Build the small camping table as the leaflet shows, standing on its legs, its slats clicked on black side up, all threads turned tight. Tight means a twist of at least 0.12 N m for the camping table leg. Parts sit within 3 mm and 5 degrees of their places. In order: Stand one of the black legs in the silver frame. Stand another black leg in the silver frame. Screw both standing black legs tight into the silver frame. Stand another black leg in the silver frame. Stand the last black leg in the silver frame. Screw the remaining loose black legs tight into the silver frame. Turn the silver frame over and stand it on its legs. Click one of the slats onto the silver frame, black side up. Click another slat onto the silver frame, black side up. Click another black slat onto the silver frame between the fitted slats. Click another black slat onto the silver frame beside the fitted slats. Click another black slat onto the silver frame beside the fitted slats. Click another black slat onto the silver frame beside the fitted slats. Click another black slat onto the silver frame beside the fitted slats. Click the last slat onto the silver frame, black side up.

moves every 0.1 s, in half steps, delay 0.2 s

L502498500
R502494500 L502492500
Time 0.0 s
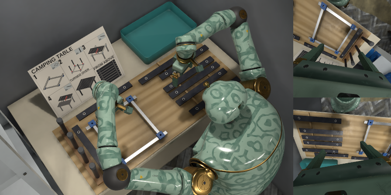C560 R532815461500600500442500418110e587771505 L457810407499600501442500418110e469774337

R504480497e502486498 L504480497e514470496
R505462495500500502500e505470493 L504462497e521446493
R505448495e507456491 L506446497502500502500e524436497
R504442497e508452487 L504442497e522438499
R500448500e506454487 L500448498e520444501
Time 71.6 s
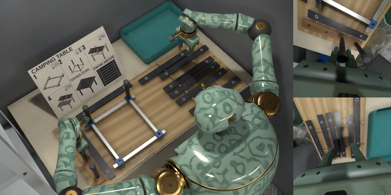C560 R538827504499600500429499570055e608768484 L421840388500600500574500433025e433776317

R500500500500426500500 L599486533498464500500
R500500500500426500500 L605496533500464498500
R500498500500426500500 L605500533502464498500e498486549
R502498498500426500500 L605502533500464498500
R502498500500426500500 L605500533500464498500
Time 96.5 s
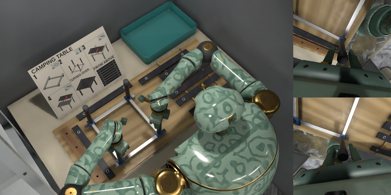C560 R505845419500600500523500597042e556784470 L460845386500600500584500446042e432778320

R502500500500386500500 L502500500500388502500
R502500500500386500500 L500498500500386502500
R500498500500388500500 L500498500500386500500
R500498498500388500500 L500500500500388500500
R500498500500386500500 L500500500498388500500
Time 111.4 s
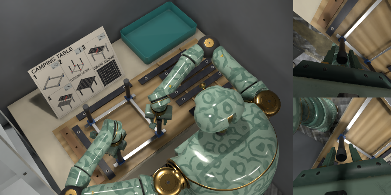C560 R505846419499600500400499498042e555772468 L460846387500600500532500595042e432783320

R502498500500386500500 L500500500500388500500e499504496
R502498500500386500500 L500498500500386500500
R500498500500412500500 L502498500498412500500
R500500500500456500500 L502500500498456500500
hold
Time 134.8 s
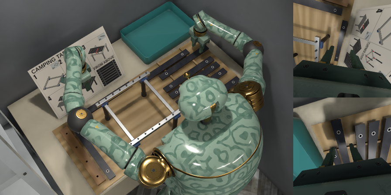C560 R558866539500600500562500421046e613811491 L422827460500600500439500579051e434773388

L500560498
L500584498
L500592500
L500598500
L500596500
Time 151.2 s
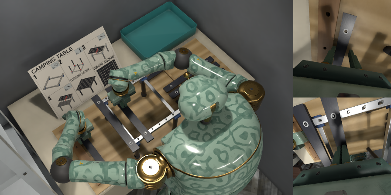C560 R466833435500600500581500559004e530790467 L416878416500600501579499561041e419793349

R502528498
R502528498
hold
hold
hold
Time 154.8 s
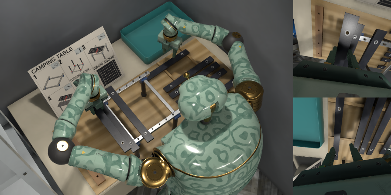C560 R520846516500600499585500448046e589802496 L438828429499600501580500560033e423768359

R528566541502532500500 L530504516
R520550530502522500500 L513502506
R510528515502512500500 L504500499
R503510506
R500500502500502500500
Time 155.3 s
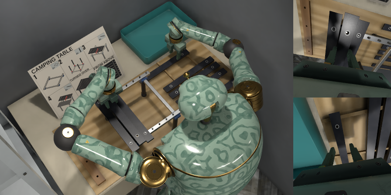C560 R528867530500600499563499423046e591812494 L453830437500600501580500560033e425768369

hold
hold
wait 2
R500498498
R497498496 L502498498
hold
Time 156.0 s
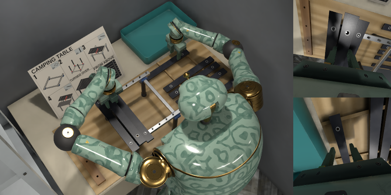C560 R529869530500600499561499421046e590813494 L453830437500600501580500560033e425769369

R500498498
hold
hold
R498514500 L502506498
R496528501 L502512498498500500500
R498534498500498500500 L502512498
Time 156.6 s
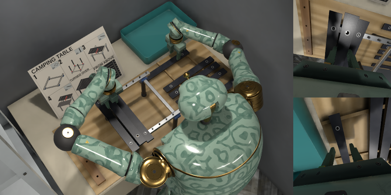C560 R528869530500600499561499421046e590813494 L453830437500600501580500560033e425768369

R500532500 L500508498
R502526500 L502506498
R500520498 L502506500
R500514498 L500508500
L500508500
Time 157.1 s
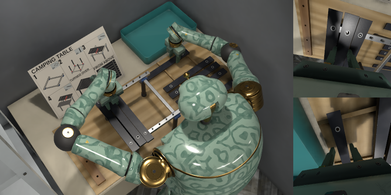C560 R528877530500600499562499422046e589816492 L454833437500600500580500560033e425770370

R500500500
L502500498
R502500500502500500474 L502500498500500500511
hold
R500498500500500500500
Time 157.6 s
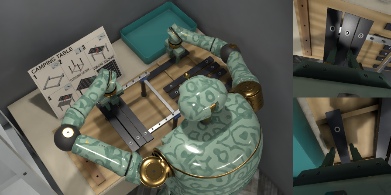C560 R527878530500600499562499422046e588817492 L454835437500600500580500560033e425771370

R500498498
L501498496
L514492480
L526488464500500500463
L534488453
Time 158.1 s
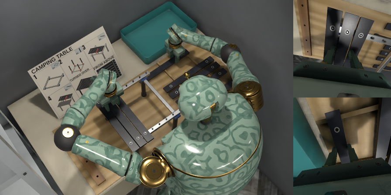C560 R528878530500600500562500422033e588817492 L454834436500600500580500560044e425771370

L538494453
L528504464
L515512480500500500500
L505522491
L502528498
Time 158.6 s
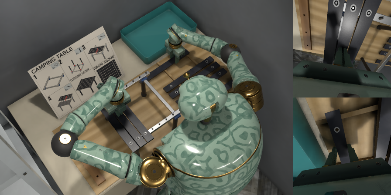C560 R528878530500600500562500422033e588817492 L462834426499600500580500560004e423770365

L500526498
hold
hold
hold
hold
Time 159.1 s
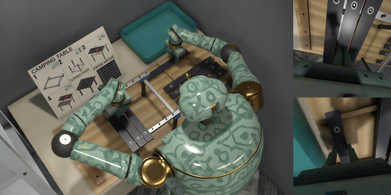C560 R528878530500600500562500422033e588817492 L462835426499600501580500560004e423771364

hold
R498500502
R499500504
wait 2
R498498500
hold
R507490489 L500512498
R524474467 L500488498
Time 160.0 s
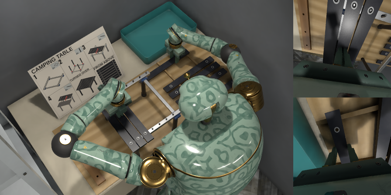C560 R528878530500600500562500422033e588817492 L462835426499600501580500560004e423771364

R529444462500492500500 L494472485500500500540
R519412475498478500500 L483468462502500500540
R505392491498468500500 L470474437502500500540
R498386498498464500500 L458476425500500500540e490490407
R495386495500462500500 L455474419498500500540
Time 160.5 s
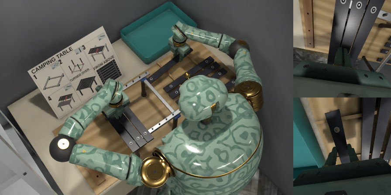C560 R532865525500600500570500428033e597812494 L460830420499600501580500560004e422769360

R494388489500464500500 L459474419498500500540
R483396476498464500500 L464478428500500500519
R464408458498464500500 L473484445
R448428440500464500500 L481490466498500500500
R440450429500464500500 L490494483
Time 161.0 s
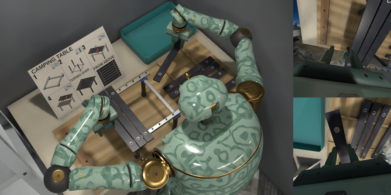C560 R529836521500600500590500456033e597795497 L449824400500600502580499560050e421770334

R435472422500464500500
R431488416498464500500
R428498415498464500500
R428504415500464502500
R428506415500464502500
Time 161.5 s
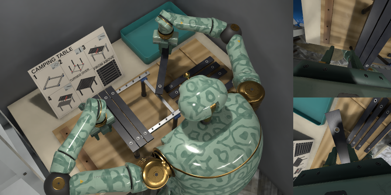C560 R512827501501600500599499488033e584788497 L447823397499600501580500560050e422771328

R430506414498464502500
R430504414498464500500
R428504415498464500500
R428504415500464502500e419504464
R430504414500464502500
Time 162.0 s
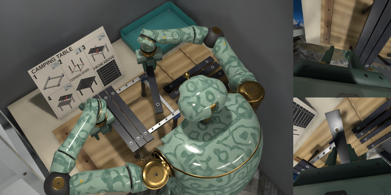C560 R493828478501600500598499521033e565788492 L447823397499600500580500560050e422771329

R430504414498464502500
R430504414498464500500
R435504422500468500500
R447504436500476502500
R466502458500486502500
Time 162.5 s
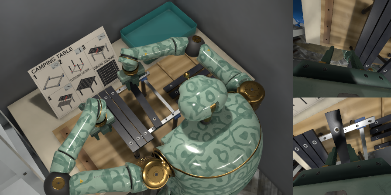C560 R476829458501600500587500550033e543787480 L447823397499600500580500560050e422770329

R485500480
R495498493498498502500
hold
hold
hold
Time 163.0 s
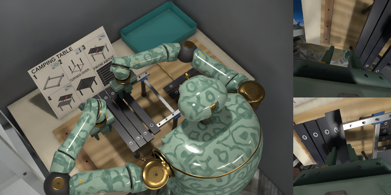C560 R468830448500600500580500560033e535786473 L447823397499600500580500560050e422771329

hold
hold
R502500500
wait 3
R506506499
R508514499502502500500
R506516499
R502512498500500498500
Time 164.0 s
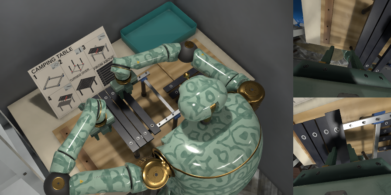C560 R469831448500600500580501560033e535787473 L447823397500600500580500560050e422771329

R502508498
R502506500
R502506500
R500508500500500500511
R500506500
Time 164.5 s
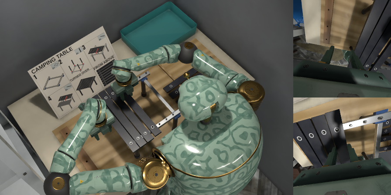C560 R469834447500600500580500560033e536789473 L447823397500600500580500560050e422771329

hold
hold
R503498496
R514492482
R526488466500500500463e505506505
R534488455
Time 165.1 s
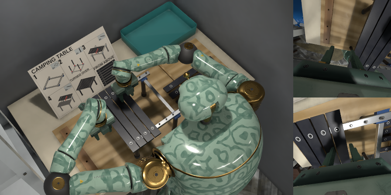C560 R469835447500600500580500560044e536789473 L447823397500600500580500560050e422771329

R534494453
R526504466500500500500
R515514480
R507524491
R502528498
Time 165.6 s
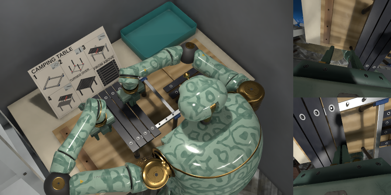C560 R476833438500600500580500560004e537791475 L447823397500600501580500560050e422771329

R500528500
hold
R502526500
hold
R502522500
R502500500
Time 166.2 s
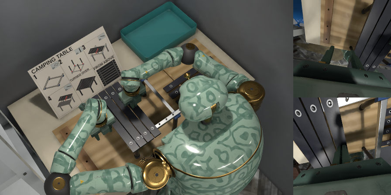C560 R477835436499600500580500560004e537792475 L447823397499600500580500560050e422771329

R504480503500502498538
R521474523500508500500
R543480549500516500500
R557490569500524500500
R563494578500528500500e573510551
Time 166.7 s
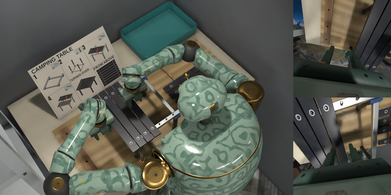C560 R480832440500600500583500556042e539790477 L447823397500600501580500560050e422771329

R567496580500528500500
R569500580500528500500
R569504582500530498500
R567512582500530498500
R565518580500532498500
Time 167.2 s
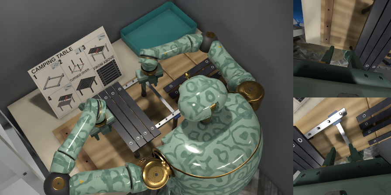C560 R497831461499600500594501534042e559792490 L447823397500600501580500560050e422771329

R565522578500536500500
R565528578500536500500
R565532578502536498500
R564536576502536498500e571528501
R562538575500536500500e570528497
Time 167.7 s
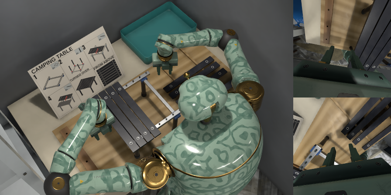C560 R514837482499600499600501503042e582796496 L447823397500600501580500560050e422771328

R562538575500536500500
R562538575502536500500
R562538575502536500500
R562536575500534500500
R562536575500534500500
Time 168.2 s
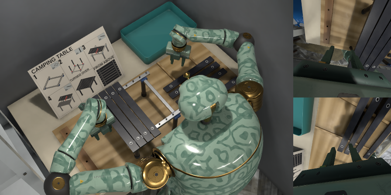C560 R531848503500600500595500469042e601802496 L447823397500600501580500560050e422770329

R562538575502536498500
R562538575502536498500
R562536575500536500500
R562538575500536500500
R560536571502534500500
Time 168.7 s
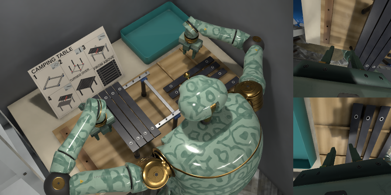C560 R547858523500600500580500440042e612805493 L447823397500600501580500560050e422770329

R550530560502528500500
R540524547502522500500
R522514527502512500500
R508504511502506500500
hold
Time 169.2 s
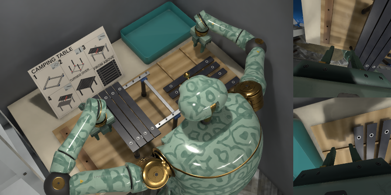C560 R561866539500600499562500422042e615807491 L447823397499600501580500560050e422770329

R500498498500500500500
hold
hold
hold
B494505500
B485513500
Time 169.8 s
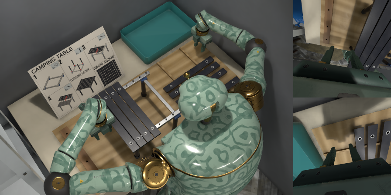C560 R561866540500600500561500421042e615808491 L447823397499600500580500560050e422770329

B476521500
B471525501
B470526501
B474522500
B483515500
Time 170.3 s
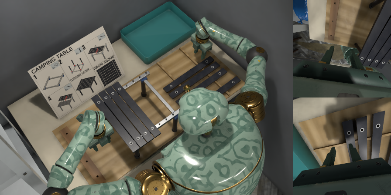C560 R560866528500600500561500421042e614808480 L447823385499600500580500560050e422770317

hold
hold
hold
hold
hold
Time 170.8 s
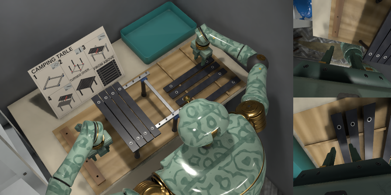C560 R559866518500600500561500421042e613808470 L446823376500600500580500560050e421770306

R500498498
hold
hold
hold
R500502498
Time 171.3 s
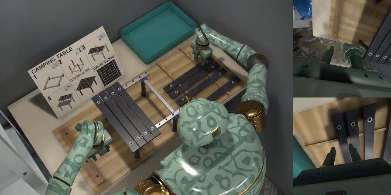C560 R559866518500600500561500421042e613808470 L446823376499600500580500560050e421770307

R502524500
R502546500
R502548498
R502534498
R502524500
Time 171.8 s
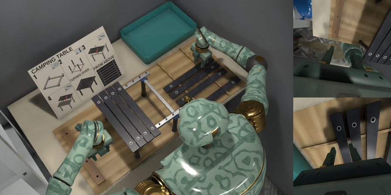C560 R560873518500600500561500421042e612810469 L446823375499600500580500560050e421770307

R500520500
R500514500
R500506500
R500502500
hold
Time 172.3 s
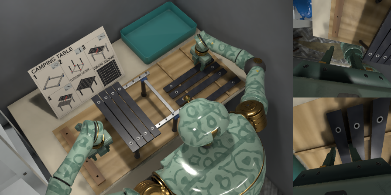C560 R560879518500600500561500421042e611813469 L446823375499600500580500560050e421770307

hold
R500498500500500500478
hold
hold
hold
R502492498500500500490
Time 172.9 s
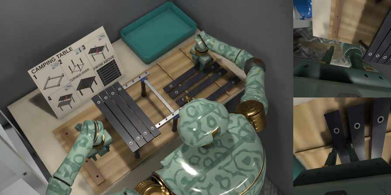C560 R560879518500600500561500421033e611813469 L446823375499600500580500560050e421770307

R502464498500500500490
R500430500500498500490
R500402500500484500500
R500392498500470500500
R497388496500466502500
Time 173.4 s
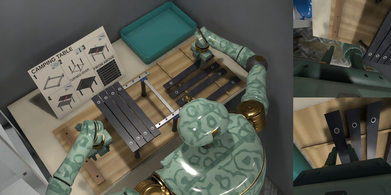C560 R560869518500600500563500422033e613810469 L446823375499600500580500560050e421770307

R493390493500464500500
R482392484498464500500
R466400474498464500500
R448414460500464500500
R435432448500462500500
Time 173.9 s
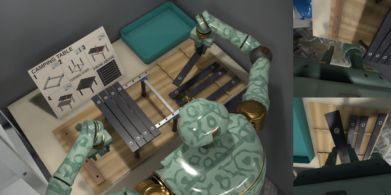C560 R557840516500600500584500446033e614796472 L446823375499600500580500560050e421770307

R423456439498462500500
R415474435498464500500
R412492433500464500500
R412500433500464500500
R412504433498464502500
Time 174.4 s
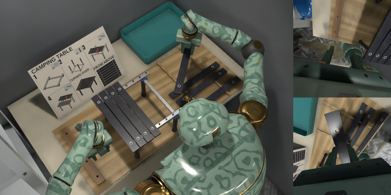C560 R540827503500600500597500475033e604789474 L446823375499600500580500560050e421770307

R412504431498464502500
R412504431500464500500
R412504433500464500500
R412504433500464502500
R414504433500464502500e418506487
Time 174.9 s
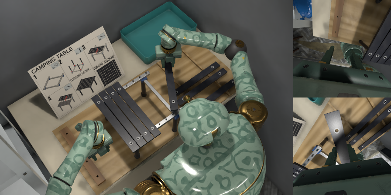C560 R514828483501600500599499512033e586789475 L446823375499600500580500560050e421770307

R414502433500464502500e415506481
R412504433498464500500
R412504433498464500500
R415504435500464502500
R428502443500472502500
